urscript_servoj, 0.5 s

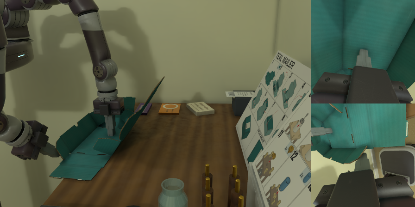R joints 23 57 39 100 -72 -46 50, 341 -141 830, 27 63 -73, -4 -75 -66, 0. L joints -19 71 3 91 -1 14 -74, 456 54 815, 1 0 -100, -100 6 -1, 0. Torso joints 805. Base. Camera 768 -846 1225, -16 94 -31, 99 15 -4
servoj([0.3994, 1.0029, 0.6885, 1.7538, -1.2570, -0.8081, 0.8809]) # right
rq_move(255) # right
servoj([-0.3283, 1.2405, 0.0520, 1.5872, -0.0100, 0.2524, -1.2930]) # left
rq_move(255) # left
set_torso([0.805])
set_base([0.000, 0.000, 0.0000])

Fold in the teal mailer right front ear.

servoj([0.1952, 0.9594, 0.6169, 1.7498, -1.1812, -0.8162, 1.0592]) # right
servoj([-0.3270, 1.2650, 0.0535, 1.5679, -0.0064, 0.2467, -1.2956]) # left
set_base([0.000, 0.000, 0.0003])
